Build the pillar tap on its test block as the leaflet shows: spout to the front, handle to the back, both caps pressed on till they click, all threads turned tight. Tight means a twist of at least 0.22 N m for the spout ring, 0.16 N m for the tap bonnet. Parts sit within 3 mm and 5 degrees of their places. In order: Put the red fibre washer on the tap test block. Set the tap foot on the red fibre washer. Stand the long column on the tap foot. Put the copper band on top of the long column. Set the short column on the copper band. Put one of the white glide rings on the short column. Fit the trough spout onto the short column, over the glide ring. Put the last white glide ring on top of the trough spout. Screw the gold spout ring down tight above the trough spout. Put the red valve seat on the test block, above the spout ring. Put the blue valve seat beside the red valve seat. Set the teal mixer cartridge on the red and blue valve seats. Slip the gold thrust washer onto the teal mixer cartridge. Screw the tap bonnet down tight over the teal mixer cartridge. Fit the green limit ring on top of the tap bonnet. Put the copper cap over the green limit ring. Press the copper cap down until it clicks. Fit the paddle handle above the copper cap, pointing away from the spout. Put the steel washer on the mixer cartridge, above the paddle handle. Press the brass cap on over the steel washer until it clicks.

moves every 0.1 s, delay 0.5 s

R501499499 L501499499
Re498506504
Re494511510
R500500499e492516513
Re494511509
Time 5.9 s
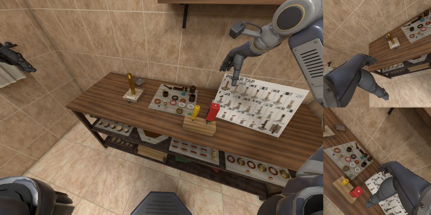C546 R568555353500600500503500600096t515488623i521606624m504606625r487607622l472604602e613551283 L393539320500600500496500400096t515512623i521394624m504394625r487393622l472396602e373548251 E502545

L500500498
R500500498
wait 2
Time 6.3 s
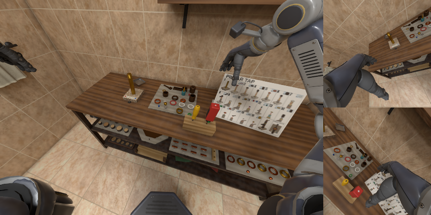C546 R568555353500600500504500600096t515488623i521606624m504606625r487607622l472604602e612553285 L393539320500600500496500400096t515512623i521394624m504394625r487393622l472396602e373548251 E502545

hold
B502503497
B507509490
B514518479
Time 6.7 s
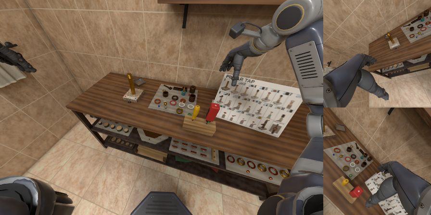C546 R568555353500600500503500600096t515488623i521606624m504606625r487607622l472604602e610556287 L393539320500600500496500400096t515512623i521394624m504394625r487393622l472396602e373548251 E502545

B521528469
B527535461
B532541454
B536546448
B539548445
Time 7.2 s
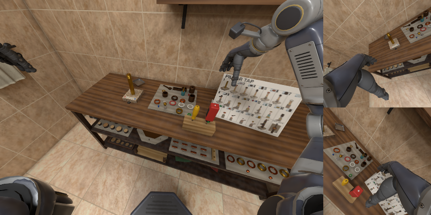C545 R568555353500600500503500600096t515488623i521606624m504606625r487607622l472604602e610556288 L393538320500600500496500400096t515512623i521394624m504394625r487393622l472396602e372548252 E502545

B540549443
B540549443
B538547446
B535544450
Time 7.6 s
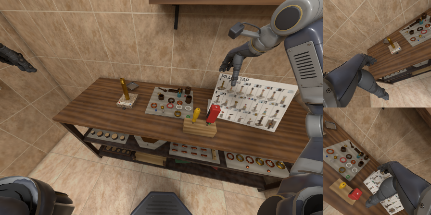C546 R568556353500600500503500600096t515488623i521606624m504606625r487607622l472604602e610556288 L393539320500600500496500400096t515512623i521394624m504394625r487393622l472396602e373548251 E502545

B530539456
B525532464
B519524473
B512516482
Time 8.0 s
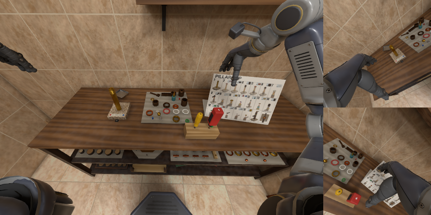C546 R568556353500600500504500600096t515488623i521606624m504606625r487607622l472604602e611556287 L393539320500600500496500400096t515512623i521394624m504394625r487393622l472396602e373548251 E502545

B505507492
hold
hold
hold
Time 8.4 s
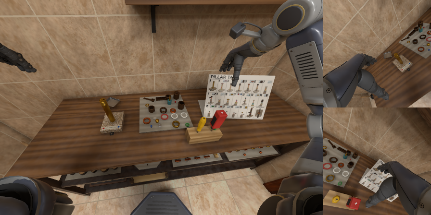C546 R569555352500600500504500600096t515488623i521606624m504606625r487607622l472604602e612556286 L394539320500600500496500400096t515512623i521394624m504394625r487393622l472396602e374548250 E502545

hold
hold
hold
R501499498
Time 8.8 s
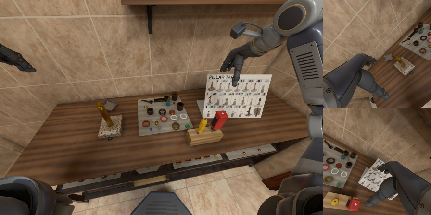C546 R569555352500600500503500600096t515488623i521606624m504606625r487607622l472604602e611556286 L394539319500600500496500400096t515512623i521394624m504394625r487393622l472396602e373548250 E502545

hold
hold
E501500
E515499
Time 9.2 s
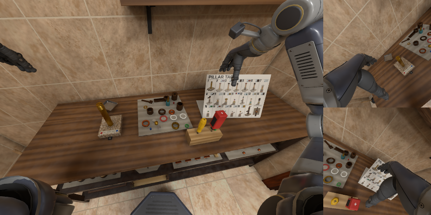C546 R568556353500600500503500600096t515488623i521606624m504606625r487607622l472604602e611556287 L393539320500600500496500400096t515512623i521394624m504394625r487393622l472396602e373548251 E502545

E539497
E560495
E562495
E544496
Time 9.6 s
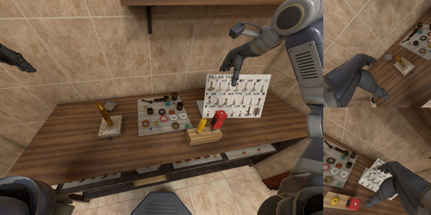C546 R568555353500600500503500600096t515488623i521606624m504606625r487607622l472604602e610556287 L393539320500600500496500400096t515512623i521394624m504394625r487393622l472396602e373548251 E502545

hold
hold
hold
hold
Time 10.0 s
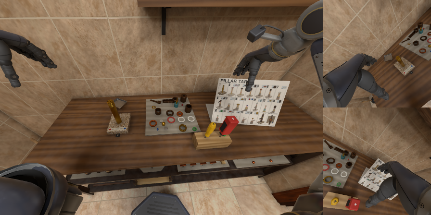C545 R584556342500600500517500599096t515488623i521606624m504606625r487607622l472604602e617556272 L406539333500600500483500401096t515512623i521394624m504394625r487393622l472396602e377548267 E509545

hold
hold
hold
Li499500500m500507500r500502500
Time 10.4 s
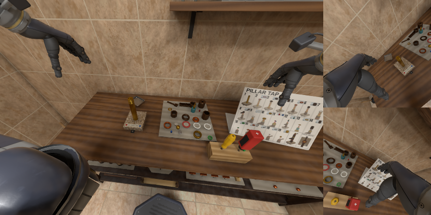C544 R599556328500600500531500595096t515488623i521606624m504606625r487607622l472604602e622557253 L422539345500600500469500405096t515512623i521394624m504394625r487393622l472396602e383549285 E518544

Li497500500m500533494r500520501l501508504
Li495500500m501555473r501551487l503537506
Li495500500m502550457r502562457l507561486
Lm502526461r502541448l506552460
Ll504525456
Lm500502493
Lm500501495
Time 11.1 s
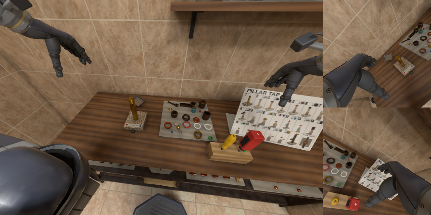C544 R600556328500600500531500595096t515488623i521606624m504606625r487607622l472604602e622557253 L423539346500600500468500405091t515512623i519394624m504418622r487407623l472401605e384549285 E518544

Lr500500498
L501500499t500498501i500506502r500499497l500499496
L507505500500501499500t500489502i500516502e499501498
L515512501499502498500t500488501i500516501e498500495
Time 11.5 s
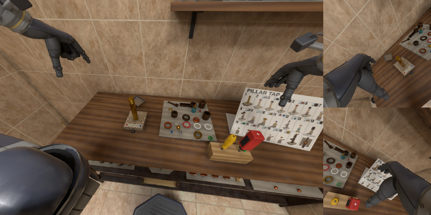C544 R600556328500600500531500595096t515488623i521606624m504606625r487607622l472604602e622557253 L423539346500600500468500405072t515512623i515395624m506456578r490460570l479462567e384549285 E518544

L523519502498502497500t500487501i500511500e497498491
L529524503498502496500t500492500i500503499e498502495
L532526504498503495500i500502500e501511507
L533527505498503495500t500497498e503514513
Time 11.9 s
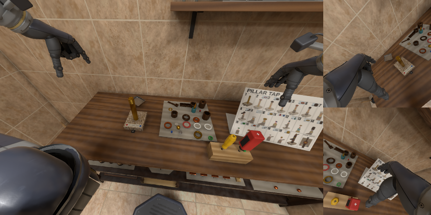C544 R600556328500600500531500595096t515488623i521606624m504606625r487607622l472604602e622557253 L423540346500600500468500405069t515511623i515398625m506457574r490460567l478461561e384549285 E518544

L533527505498503496500t500499500i500507500
L533527504498503496500i500501500
L532527503498503495500t500494500i500505500
L532527503498503495500t500497500i500497500
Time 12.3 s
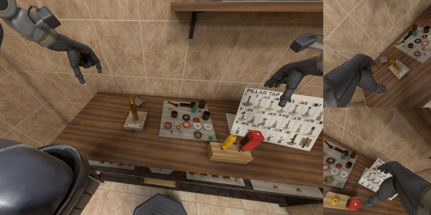C544 R600556328500600500532500595096t515488623i521606624m504606625r487607622l472604602e622557253 L432548347504600497465499406046t515496626i515413625m506457574r490459566l478461559e383549282 E518544

L532527504498503496500
L533527505498503496500
L533527505498503495500
L532526504498503495500
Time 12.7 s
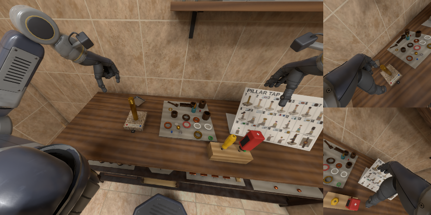C544 R600556328500600500531500595096t515488623i521606624m504606625r487607622l472604602e622557253 L449561350511599492460497408043t515495625i515417625m506457574r490459566l478461559e384555288 E518544

L532526504498503496500
L532527504498503496500
L532527504498503495500
L532527504498503495500
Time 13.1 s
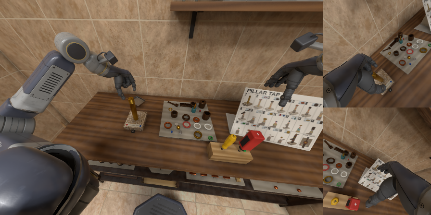C544 R600556328500600500532500595096t515488623i521606624m504606625r487607622l472604602e622557253 L462572352516598488456497410041t515492625i515415625m506457574r490459566l478461559e388563296 E518544

L532527504498503496500
L532527505498503496500
L532527505498503495500e517516511
L532527504498503495500
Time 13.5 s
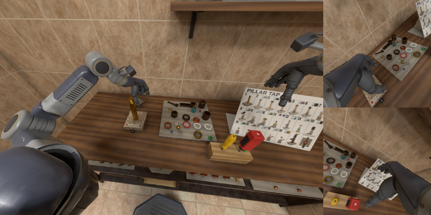C544 R600556328500600500532500595096t515488623i521606624m504606625r487607622l472604602e622557253 L479586354523596483451496413041t515492625i515414625m506457574r490459566l478461559e393571303 E518544

L532527504498503496500
L532527504498503496500
L532527505499503495500
L532527505499503495500
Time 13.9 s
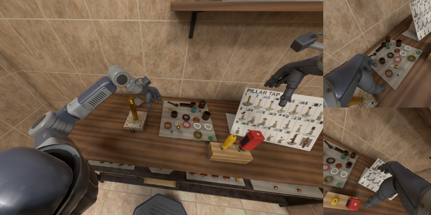C544 R600556328500600500531500595096t515488623i521606624m504606625r487607622l472604602e622557253 L493598356528593478446496416041t515492625i515414625m506457574r490459566l478461559e401580309 E518544

L532527504498503496500e522513508
L532527504498502496500e523511508
L532527505498502495500e525513507
L531527505498503495500
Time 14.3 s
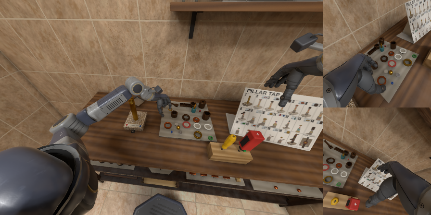C544 R600556328500600500532500595096t515488623i521606624m504606625r487607622l472604602e622557253 L508611358533590473442497419041t515492625i515414625m506457574r490459566l478461559e409587313 E518544

L531527505498503496500
L531526505498503496500
L527522503499502496500
L520516502499501496500
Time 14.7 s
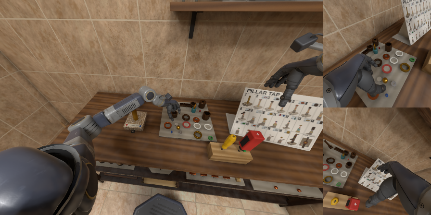C544 R600556328500600500532500595096t515488623i521606624m504606625r487607622l472604602e622557253 L523623360537587468438498421041t515492625i515414625m506457574r490459566l478461559e419594317 E518544

L511509501
hold
hold
hold
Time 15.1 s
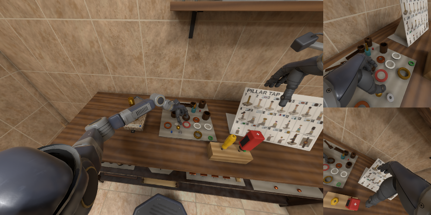C544 R600556328500600500531500595096t515488623i521606624m504606625r487607622l472604602e622557253 L537635363541583463434499425041t515492625i515414625m506457574r490459566l478461559e432599319 E518544

hold
L499500500
L499503500
L499510499
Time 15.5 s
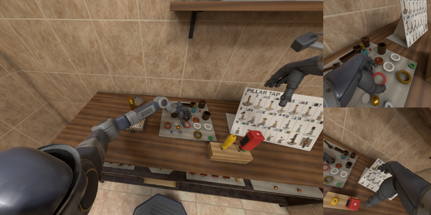C544 R600556328500600500531500595096t515488623i521606624m504606625r487607622l472604602e621557253 L541639363543582462433500425041t515492625i515414625m506457574r490459566l478461559e437602319 E518544

L499517499
L499519499e504504498
L499515499
L499507499
hold
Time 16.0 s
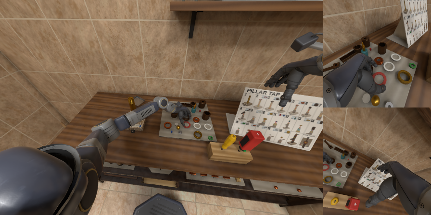C544 R600556328500600500531500595096t515488623i521606624m504606625r487607622l472604602e621557253 L541639363543582462434500425041t515492625i515414625m506457574r490459566l478461559e437602319 E518544

hold
L500500499t499497500i500505500
hold
Li500505500
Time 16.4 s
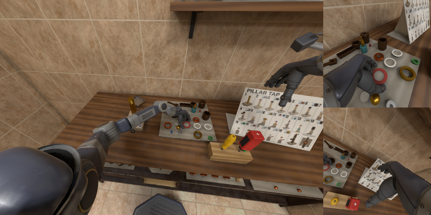C544 R600556328500600500531500595096t515488623i521606624m504606625r487607622l472604602e622557253 L541647363543582462434500425041t515492625i515414625m506457574r490459566l478461559e438604317 E518544

Li500505500
Li500505500
Lt499497500i500505500
Li500505500
Lt499498500i500503500
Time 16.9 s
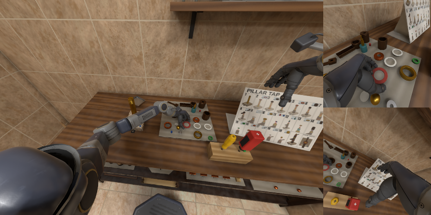C544 R600556328500600500531500595096t515488623i521606624m504606625r487607622l472604602e622557253 L541647363543582462434500425038t516491625i515418625m506457574r490459566l478461559e438605317 E518544

Lt499494499i500506499m500500498r500500498l501500499
Lt500489499i501510498m500500497r500500497l501500497
Li501510498m500500497r500500497
Lt500487499i501512499m500500497r500500497l501500497
L499496499m500500497r500500497
L497486500m500500497r500500497l500500498
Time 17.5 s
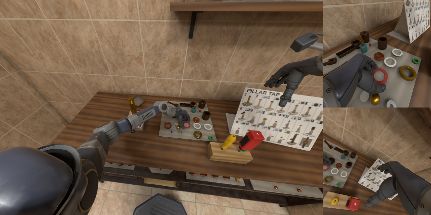C544 R600556328500600500531500595096t515488623i521606624m504606625r487607622l472604602e622557253 L541647363543582462434500425035t516490625i515423626m506457574r490459566l478461559e438605317 E518544

L492475501i501512498m500500497r500500497l500500498
L480466502
L470461502m500500497r500499497l500499498
L464460503e474486500
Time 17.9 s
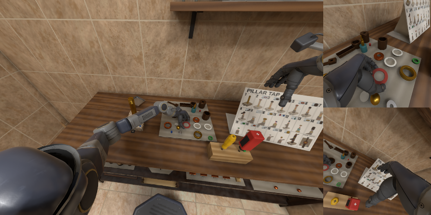C544 R600556328500600500531500595096t515488623i521606624m504606625r487607622l472604602e622557253 L541647363543582462434500425034t516489624i515424625m506457570r490460562l479460556e438605317 E518544

L463462503m500500497l500499498e475484500
L463463504e477485499
L463462504m500499498r500499499l500499499e479485498
L463462504
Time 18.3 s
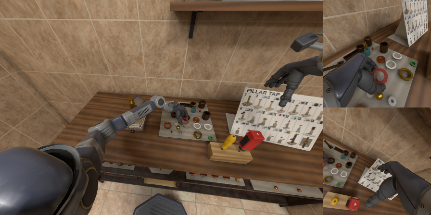C544 R600556328500600500531500595096t515488623i521606624m504606625r487607622l472604602e621557253 L535636364543582462434500425034t515489624i515424626m506457567r490460559l479460554e434602318 E518544

L462464503
L459467503m500499500r500499499
L457470504e481485495
L455474505e482485494
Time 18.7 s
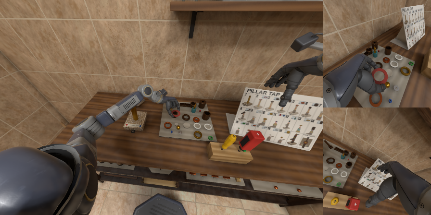C544 R600556328500600500532500595096t515488623i521606624m504606625r487607622l472604602e622557253 L521621366543582462434500425034t515489624i515424626m506457564r490459557l478459552e422596317 E518544

L453478505e484489492
L451483505e485491491
L449487505e486493491
L449491505e487493491
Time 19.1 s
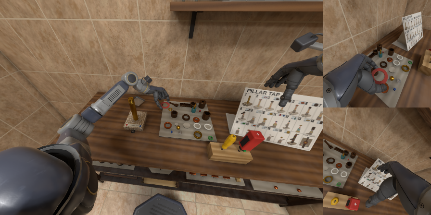C544 R600556328500600500532500595096t515488623i521606624m504606625r487607622l472604602e622557253 L502603368543582462434500425034t515489624i515424626m506455563r490458556l478458551e413590315 E518544

L450493506e489491493
L451494506e491490495
L459498504
L475506502
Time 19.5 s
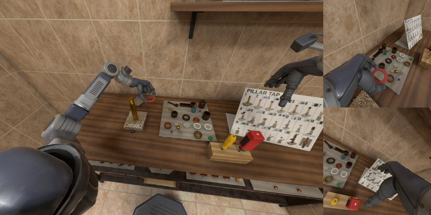C544 R600556328500600500531500595096t515488623i521606624m504606625r487607622l472604602e622557253 L481595371543582462434500425034t515489624i515424626m506455563r490457556l478458551e405585311 E518544

L489510500
L497507499
hold
hold
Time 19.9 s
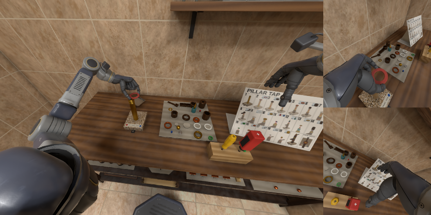C544 R600556328500600500531500595096t515488623i521606624m504606625r487607622l472604602e622557253 L459592374543582462434500425034t515489624i515424626m506455563r490457556l478458551e400582307 E518544

hold
hold
hold
L500498498
